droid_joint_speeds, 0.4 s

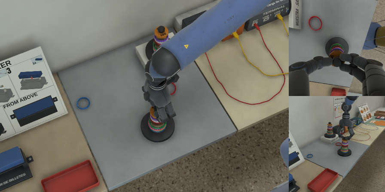R joints 125 16 -114 115 -63 24 14, 634 43 144, 0 1 -100, -100 9 0, 17, tips 0 -22 159, 15 16 160, -15 18 160. Torso joints 600. Base. Camera 46 493 1584, 40 -27 -88, -61 -79 -3

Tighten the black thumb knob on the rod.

[-0.07, 0.02, 0.08, 0.00, -0.10, -0.04, 1.76, 0.99, 0.000, 0.000, 0.000, 0.000, 0.000, 0.000, 0.000, 0.000, 0.000, 0.002, 0.000, 0.000, 0.000]
